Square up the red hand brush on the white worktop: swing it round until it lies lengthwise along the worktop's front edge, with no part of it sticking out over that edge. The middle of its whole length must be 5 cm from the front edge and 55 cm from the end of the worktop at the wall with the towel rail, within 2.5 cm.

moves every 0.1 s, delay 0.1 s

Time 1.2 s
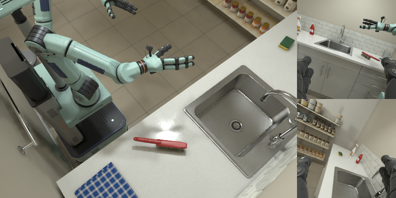C561 R534713427588510546546459421152t500408677i515590678m485590678e391680418 L461754540569510428435465433153t500592677i515409678m485409678e352691559

hold
R496504493500501501500t500504500i500497500m500497500
R489510482501503503500t500507500i500493500m500493500
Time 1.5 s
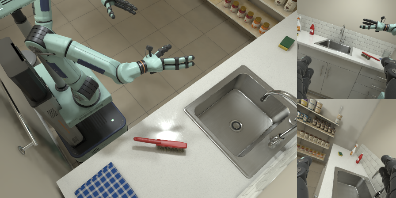C561 R533714426588511546546460421152t500409677i515589678m485589678e390680418 L461754540569510428435465433153t500592677i515409678m485409678e352691559

R483516471502505506500t500509500i500490500m500490500
R480521464502507509500t500510500i500490500m500490500
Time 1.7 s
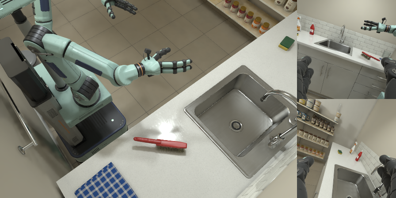C561 R530717420589514543545463419144t500416677i515582679m485582679e388681419 L461754540569510428435465433153t500592677i515409678m485409678e352691559

R479523461502509511500t500509499i500490499m500490499
R479524460503511512500t500507499i500490499m500490499e492502520
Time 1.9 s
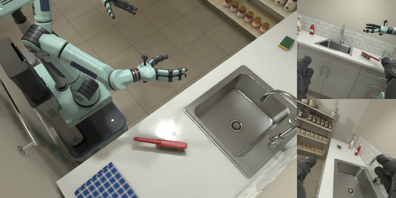C561 R526721414590518539543466416134t500421677i515577679m485577679e387681420 L461754540569510428435465433153t500592677i515409678m485409678e352691559

R479523460503512513500t500506500i500490500m500490500e497501523
R480523462503512514500t500506500i500490500m500490500
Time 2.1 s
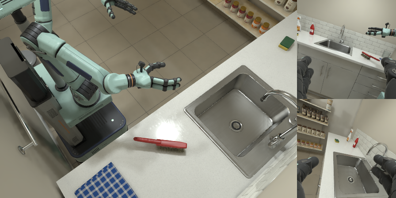C561 R520727403591527530537473411121t500426677i515569678m485569678e385681426 L461754540569510428435465433153t500592677i515409678m485409678e352691559

R482523464503512515500t500507500i500490500m500490500
R483523464503512515500t500508500i500489500m500489500
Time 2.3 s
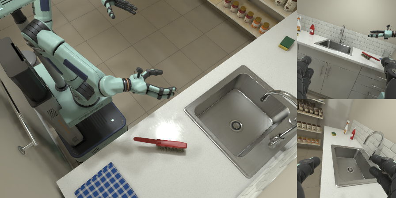C561 R516733395591535523532479408110t500430677i515563678m485563678e385681429 L461754540569510428435465433153t500592677i515409678m485409678e352691559

R484522465503512514500t500508500i500489500m500489500
R484522466503512514500t500508500i500489500m500489500e519498517
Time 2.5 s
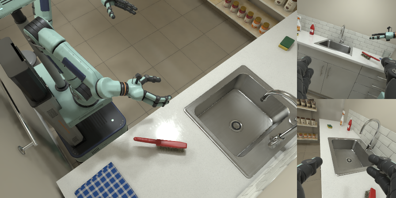C561 R513736390589542519528483405101t500434677i515558678m485558678e386681431 L461754540569510428435465433153t500592677i515409678m485409678e352691559

R485523466503512514500t500509500i500489500m500489500
R486524466503512515500t500509500i500495500m500495500
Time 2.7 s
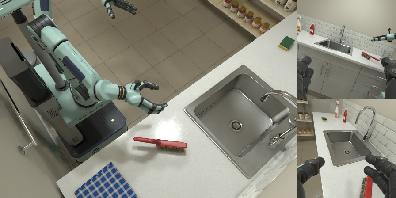C561 R510741382586550512520488403089t500439677i515551678m485551678e390681434 L461754540569510428435465433153t500592677i515409678m485409678e352691559

R487526465503512515500t500509500i500495500m500495500
R487527463503513514500t500509500i500496500m500496500
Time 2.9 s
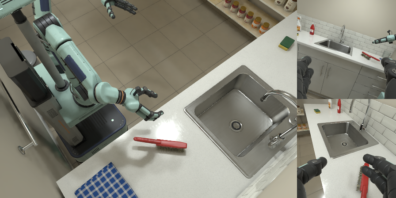C561 R506748373579561505511494401078t500446677i515547678m485547678e398680436 L461754540569510428435465433153t500592677i515409678m485409678e352691559

R489531463503512514500t500504500
R490533463502511513500t500505500
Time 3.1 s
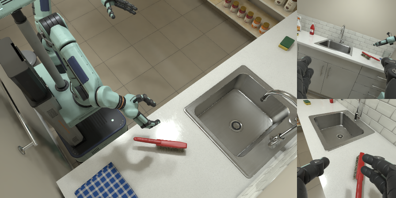C561 R503755365573568500503497400071t500451677i515544678m485544678e404679434 L461754540569510428435465433153t500592677i515409678m485409678e352691559

R494535465502510512500t500501500e534497484
R499536469502509510500t500504500i500497500m500497500
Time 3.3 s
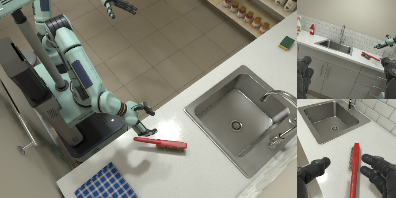C561 R502760359568573497497498400069t500452677i515544678m485544678e407678432 L461754540569510428435465433153t500592677i515409678m485409678e352691559

R505533477501508508500t500502500i500499500m500499500
R509528486501506506500t500502500i500498500m500498500
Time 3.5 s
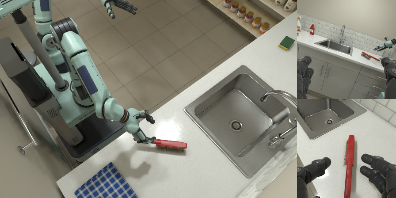C561 R502770352562578494490500401066t500454677i515542678m485542678e417678425 L461754540569510428435465433153t500592677i515409678m485409678e352691559

R508518494t500501500i500501500m500501500
R504508498t500501500
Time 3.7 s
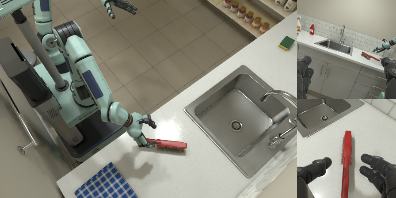C561 R504774350560580493488501401065t500454677i515542678m485542678e418678423 L461754540569510428435465433153t500592677i515409678m485409678e352691559

R501501500i500501500m500501500
hold
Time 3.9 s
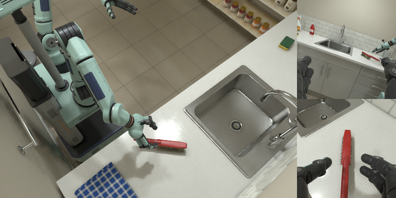C561 R504775350560580493487500401065t500455677i515543678m485543678e419678421 L461754540569510428435465433153t500592677i515409678m485409678e352691559

hold
R506507499500500501500t500504500i500496500m500496500
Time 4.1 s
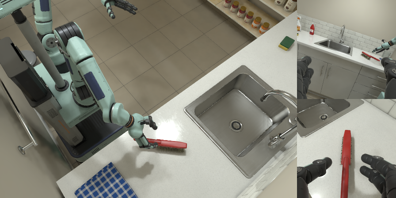C561 R504775350560580492487500401065t500455677i515543678m485543678e419678421 L461754540569510428435465433153t500592677i515409678m485409678e352691559

R515519498t500505500i500495500m500495500
R524529496t500505500i500495500m500495500
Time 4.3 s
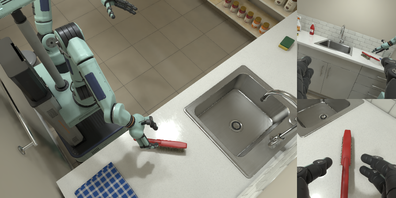C561 R507778350559580493487500401060t500458677i515540678m485540678e421678418 L461754540569510428435465433153t500592677i515409678m485409678e352691559

R528535496t500505500i500495500m500495500
R527534497t500502500i500499500m500499500
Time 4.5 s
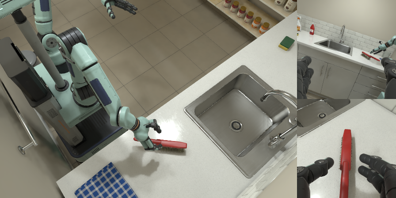C561 R513786348559581493488500401054t500461677i515538678m485538678e425680410 L461754540569510428435465433153t500592677i515409678m485409678e352691559

R523530497t500506499i500496499m500496499
R519524498t500501500i500499500m500499500
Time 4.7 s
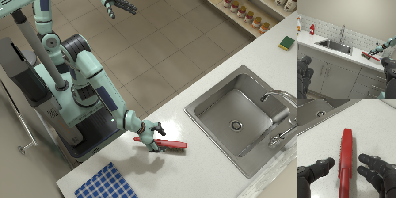C561 R518792348559581493487500401051t500463677i515536678m485536678e429681403 L461754540569510428435465433153t500592677i515409678m485409678e352691559

R514518499t500505499i500496499m500496499
R508510499t500499500i500499500m500499500
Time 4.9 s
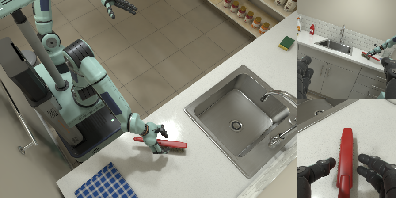C561 R521796347559581493487500401048t500465676i515535678m485535678e431683399 L461754540569510428435465433153t500592677i515409678m485409678e352691559

R503504500t500499500
hold
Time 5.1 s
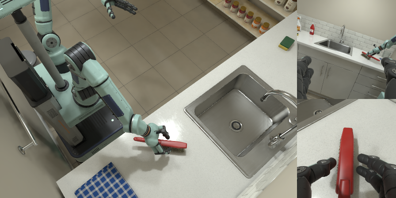C561 R522798347559581493487500401047t500464676i515534678m485534678e432683398 L461754540569510428435465433153t500592677i515409678m485409678e352691559

hold
R500499500t500503500i500497500m500497500
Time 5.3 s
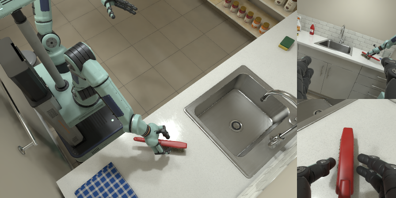C561 R522798347559581493487500401048t500464676i515534678m485534678e432683398 L461754540569510428435465433153t500592677i515409678m485409678e352691559

Rt500507500i500494500m500494500
Rt500510500i500491500m500491500
Rt500502500i500498500m500498500
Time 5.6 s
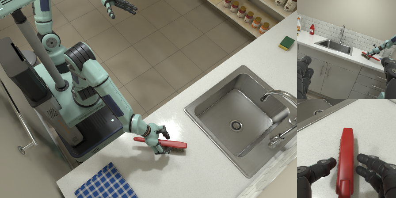C561 R522797347559580492487500401039t500469676i515530678m485530678e432683398 L461754540569510428435465433153t500592677i515409678m485409678e352691559

hold
Rt500502500i500499500m500499500
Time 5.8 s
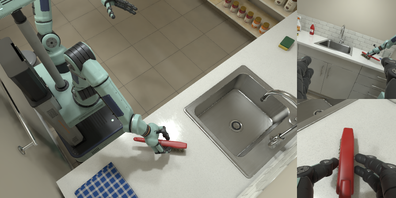C561 R522797347559580492487500401036t500470676i515528678m485528678e432683398 L461754540569510428435465433153t500592677i515409678m485409678e352691559

Rt500508498i500495499m500495499
Rt500512497i500491498m500491498
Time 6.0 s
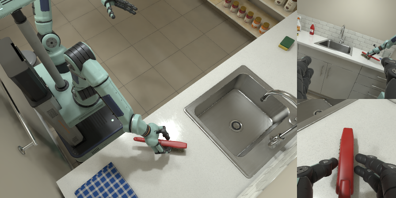C561 R522797347559580492487500401036t500470676i515529678m485529678e432683398 L461754540569510428435465433153t500592677i515409678m485409678e352691559

Rt500511497i500491498m500491498
Rt500511497
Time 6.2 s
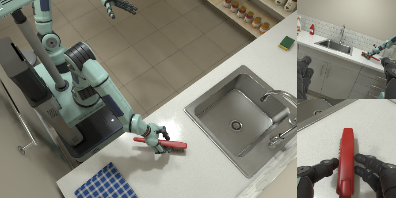C561 R522797347559580492487500401031t500473676i515527678m485527677e432683398 L461754540569510428435465433153t500592677i515409678m485409678e352691559

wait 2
R500496500i500491498
R500490500
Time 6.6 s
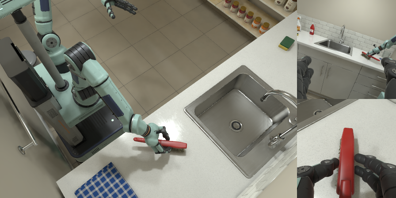C561 R522797347559580492487500401031t500473676i515527678m485527678e432683398 L461754540569510428435465433153t500592677i515409678m485409678e352691559

R500484500
R500482500
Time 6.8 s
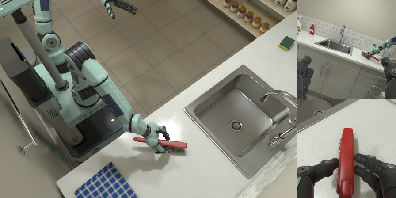C561 R522795347559580493487500401031t500473676i515527678m485527678e431682400 L461754540569510428435465433153t500592677i515409678m485409678e352691559

R500485500
hold
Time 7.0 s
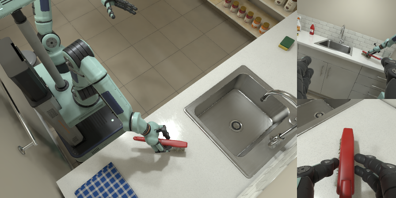C561 R522792347559580492487500401031t500473676i515527678m485527678e430682401 L461754540569510428435465433153t500592677i515409678m485409678e352691559

hold
hold
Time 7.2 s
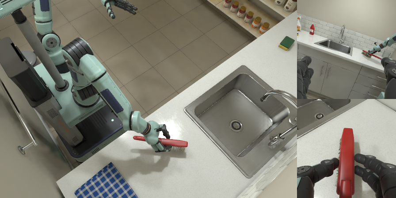C561 R522790347559580492487500401031t500473676i515527678m485527678e430681402 L461754540569510428435465433153t500592677i515409678m485409678e352691559

R499499501500499500500
R495497508500496500500
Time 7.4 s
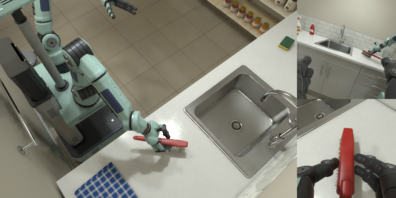C561 R522790347559581493487500401031t500473676i515527678m485527678e430682402 L461754540569510428435465433153t500592677i515409678m485409678e352691559

R490496516500493499500e494497512
R488495521500489499500
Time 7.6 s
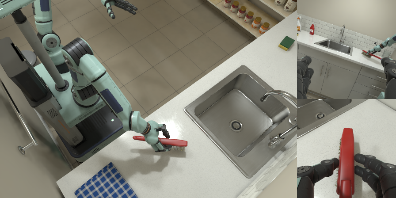C561 R521790349559581494490500401031t500473676i515527678m485527678e429681403 L461754540569510428435465433153t500592677i515409678m485409678e352691559

R487495521500487500500
R487497521500485500500
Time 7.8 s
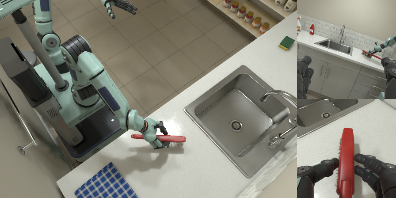C561 R518789354560580500500500400031t500473676i515527678m485527678e427680407 L461754540569510428435465433153t500592677i515409678m485409678e352691559

R487498522500483500500
R487498523500481500500
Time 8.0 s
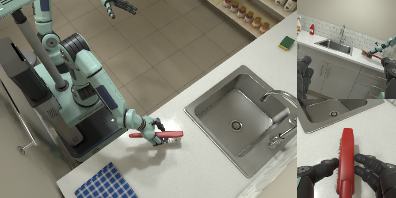C561 R516789358560580504507500400031t500473676i515527678m485527678e426680407 L461754540569510428435465433153t500592677i515409678m485409678e352691559

R487498523500481500500
R487498522500481500500
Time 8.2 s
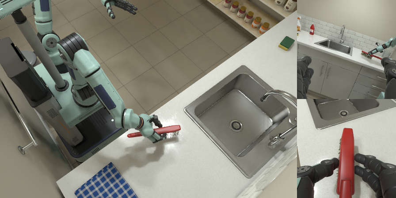C561 R513788363559580512521499402031t500473676i515527678m485527678e424680407 L461754540569510428435465433153t500592677i515409678m485409678e352691559

R487499522500481500500
R487501522500482500500
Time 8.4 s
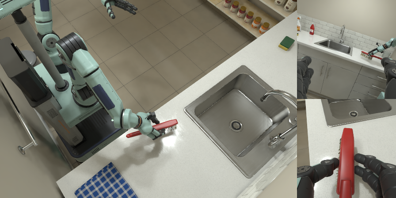C561 R511788368557580520534499406031t500473676i515527678m485527678e423680408 L461754540569510428435465433153t500592677i515409678m485409678e352691559

R488503522501484500500
R489506521501486501500
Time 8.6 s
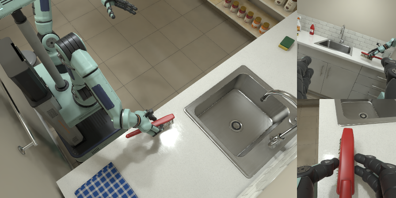C561 R507788374553580528549498413031t500473676i515527678m485527678e422680407 L461754540569510428435465433153t500592677i515409678m485409678e352691559

R490510519500489501500
R493515513500493500500
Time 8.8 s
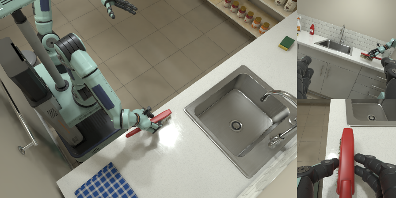C561 R506789378551580532555499417031t500473676i515527678m485527678e422680407 L461754540569510428435465433153t500592677i515409678m485409678e352691559

R496517507
R498515502
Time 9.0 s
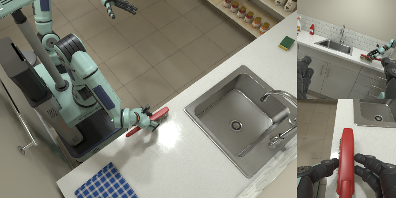C561 R504792381549580535560498420031t500473676i515527678m485527678e422680405 L461754540569510428435465433153t500592677i515409678m485409678e352691559

R499511500
hold
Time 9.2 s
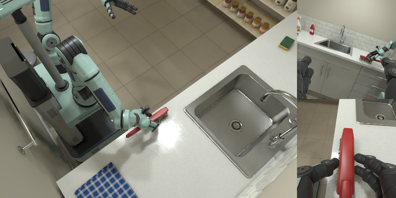C561 R504797381549580536560499420031t500473676i515527678m485527678e424681403 L461754540569510428435465433153t500592677i515409678m485409678e352691559

hold
hold
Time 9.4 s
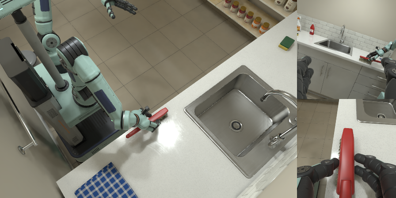C561 R503797382549580536560499420031t500473676i515527678m485527678e424681403 L461754540569510428435465433153t500592677i515409678m485409678e352691559

hold
R500501500500499500500t500505499i500495499m500496499
Rt500501500i500499500m500499500
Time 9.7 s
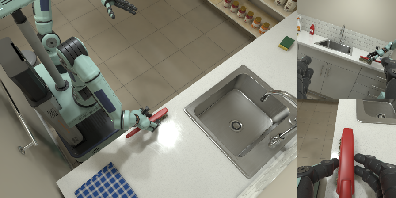C561 R503797381549580536560499420031t500473676i515527678m485527678e425681403 L461754540569510428435465433153t500592677i515409678m485409678e352691559

Rt500499500i500501500m500501500
Ri500501500m500501500
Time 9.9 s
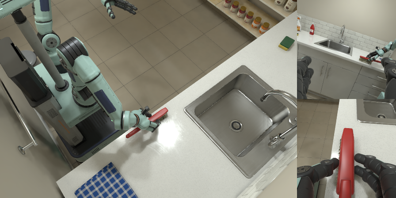C561 R503797381548580536561499421034t500471677i515528678m485528678e425681402 L461754540569510428435465433153t500592677i515409678m485409678e352691559

Rt500499500i500501500m500501500
R500500500i500501500m500502500
Rt500495500i500505500m500505500
Rt500493500i500506500m500505500
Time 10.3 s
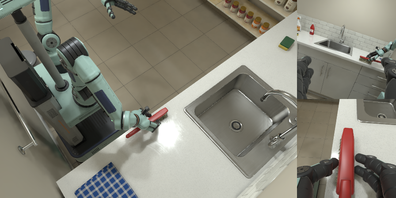C561 R503798381548580536561499421036t500470677i515529678m485529678e425681402 L461754540569510428435465433153t500592677i515409678m485409678e352691559

Rt500495500i500504500m500504500
hold
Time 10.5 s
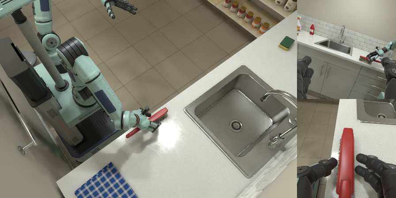C561 R503798381548580536561499421045t500465677i515533678m485532678e425681402 L461754540569510428435465433153t500592677i515409678m485409678e352691559

hold
hold
R498496498t500497500i500503500m500503500
